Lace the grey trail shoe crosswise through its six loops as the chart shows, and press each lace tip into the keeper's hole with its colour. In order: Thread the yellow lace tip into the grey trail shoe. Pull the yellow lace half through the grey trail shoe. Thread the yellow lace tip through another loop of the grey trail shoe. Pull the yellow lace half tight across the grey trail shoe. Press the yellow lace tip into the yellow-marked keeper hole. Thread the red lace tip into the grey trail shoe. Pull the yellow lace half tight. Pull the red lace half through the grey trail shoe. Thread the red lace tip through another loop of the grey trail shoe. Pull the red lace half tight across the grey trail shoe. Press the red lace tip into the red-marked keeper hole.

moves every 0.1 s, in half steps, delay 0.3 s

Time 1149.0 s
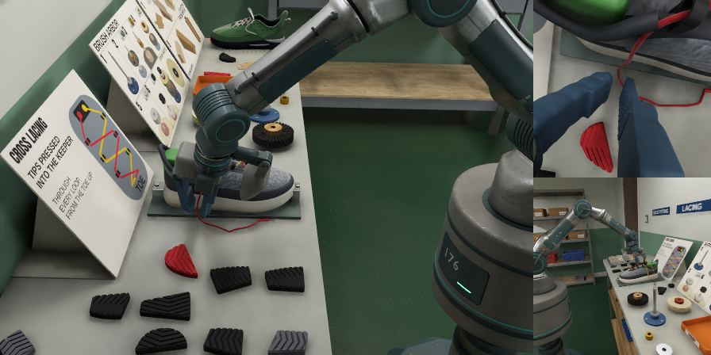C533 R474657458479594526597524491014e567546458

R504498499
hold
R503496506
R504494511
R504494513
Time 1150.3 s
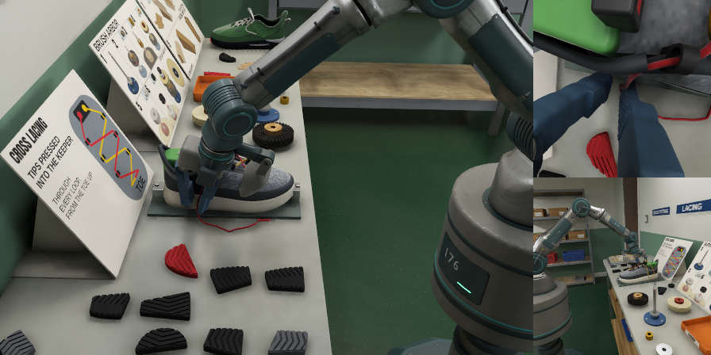C533 R473657463474594523595529489014e568544462

hold
hold
hold
hold
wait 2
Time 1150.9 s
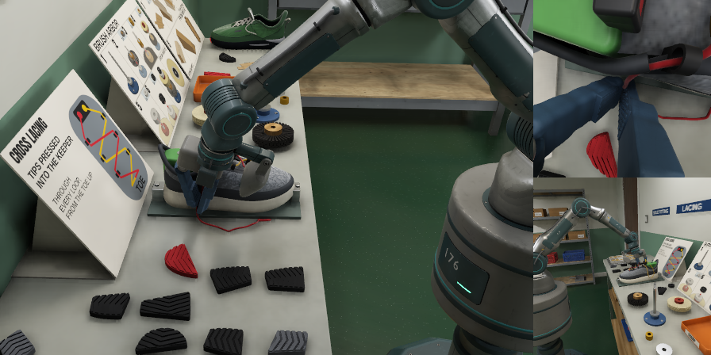C533 R473657463475594523595528489001e568544462

hold
hold
hold
hold
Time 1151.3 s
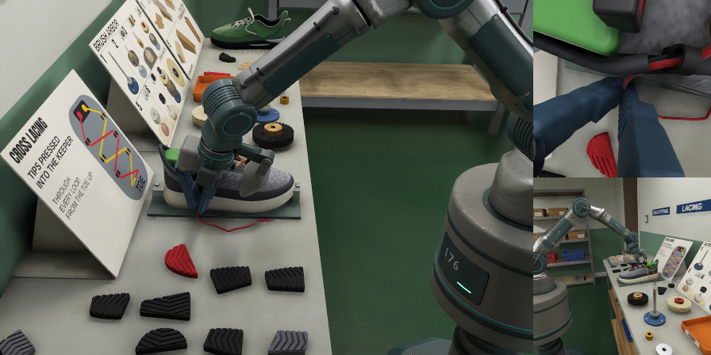C533 R473657463475594523595528489001e568544462

hold
hold
hold
hold
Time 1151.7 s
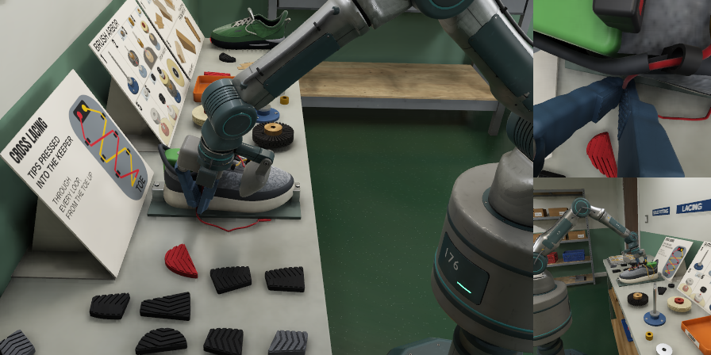C533 R473657463475594523595528489001e568544462

hold
hold
hold
R501488492513496502500
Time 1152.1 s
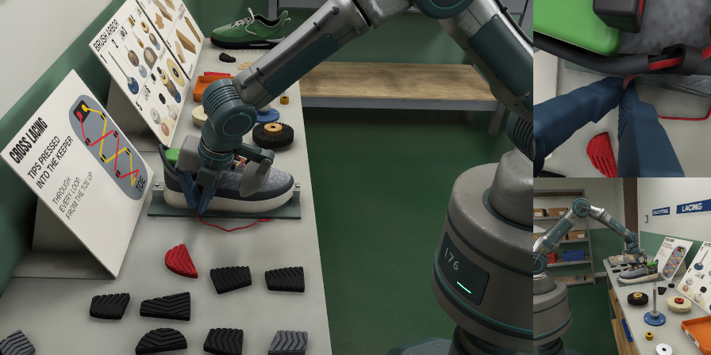C533 R473657463475594523595528489001e568544462

R499478484525494502500
R499472482531494501500
R500472488533494503500
R501470494535492503500
